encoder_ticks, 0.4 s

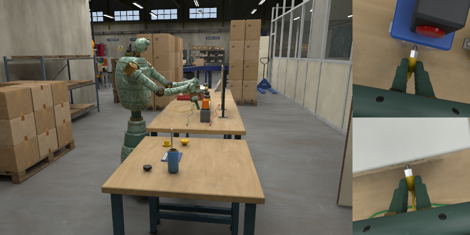R joints 49 -13 -21 56 28 -99 54, 614 -43 917, 35 1 -94, 2 -100 -1, 13. L joints 46 21 6 57 47 -98 15, 611 441 917, 35 1 -94, 2 -100 0, 13. Torso joints 399. Base. Camera 786 -2437 1406, -15 96 -23, 99 15 -1
2605,1902,1814,2681,2372,920,2658,13,2576,2284,2112,2694,2580,928,2220,13,399,0,0,2048

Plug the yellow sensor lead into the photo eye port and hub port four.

2659,1900,1808,2584,2366,984,2638,0,2632,2284,2087,2593,2553,992,2187,0,399,0,0,2048
